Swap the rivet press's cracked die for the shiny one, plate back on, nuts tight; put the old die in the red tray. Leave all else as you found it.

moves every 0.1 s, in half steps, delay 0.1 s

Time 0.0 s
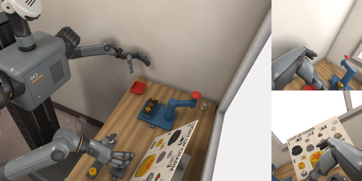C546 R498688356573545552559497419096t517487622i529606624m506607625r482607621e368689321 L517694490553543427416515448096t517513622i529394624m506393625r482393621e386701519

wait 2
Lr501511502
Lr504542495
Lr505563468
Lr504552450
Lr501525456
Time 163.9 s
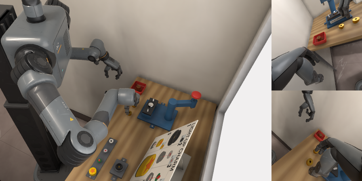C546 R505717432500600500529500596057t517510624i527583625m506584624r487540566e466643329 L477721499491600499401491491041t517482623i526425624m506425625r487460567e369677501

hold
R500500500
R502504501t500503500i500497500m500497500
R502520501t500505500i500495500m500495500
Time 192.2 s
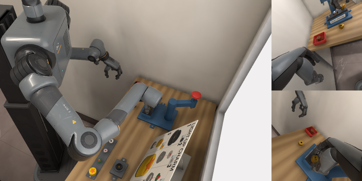C546 R529712428501600499510501600031t517523623i526571625m506571625r487540566e470651338 L477721499491600499401491491041t517482623i526425624m506425625r487460567e369677501

R501498504499380502500
R501498504499378502500
R501502504499378502500
R499508502497378501500
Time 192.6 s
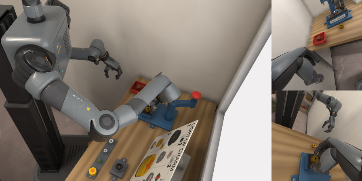C546 R529712428501600500440501580031t517523623i526571625m506571625r487540566e483649356 L477721499491600499401491491041t517482623i526425624m506425625r487460567e369677501

R499508502497402501500
R499504502497448501500
hold
hold
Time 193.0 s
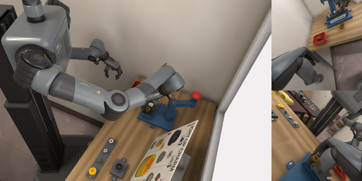C546 R530714429500600501401500515031t517523623i526571625m506571625r487540566e489646374 L477721499491600499401491491041t517482623i526425624m506425625r487460567e369677501

hold
hold
hold
hold
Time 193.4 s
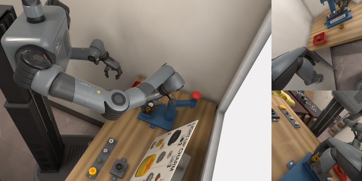C546 R529714428500600500401500514031t517523623i526571625m506571625r487540566e489646374 L477721499491600499401491491041t517482623i526425624m506425625r487460567e369677501

hold
R500502500t500502500i500497500m500497500
R500504500t500505500i499494500m500494500
hold
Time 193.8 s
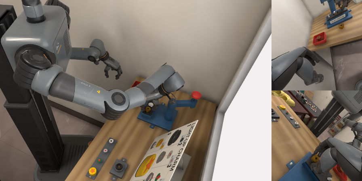C546 R529714428500600500401500514030t517523623i526570625m506570625r487540566e489646374 L477721499491600499401491491041t517482623i526425624m506425625r487460567e369677501

R498502499i499494500m500494500
Rt500503500i500499499m500494499
R500502500500502500500t500499500m500494499
R502502501500522500500t500504499i500495499m500498499e499498485
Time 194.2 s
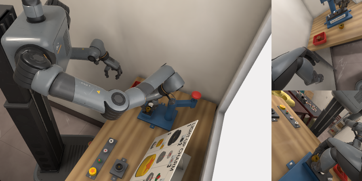C546 R529714428500600500401500514020t517527623i525565625m506563625r487540566e489646374 L477721499491600499401491491041t517482623i526425624m506425625r487460567e369677501

R500500500500546500500t501513496i499490498m500494497r500501498
R501500498500580500500t502521494i499487497m500492496r500500497
R501500498502606501500t503522493i499487496m500490496
R499500497503618499500t503519494i499489497m500493497r500500497e449520391
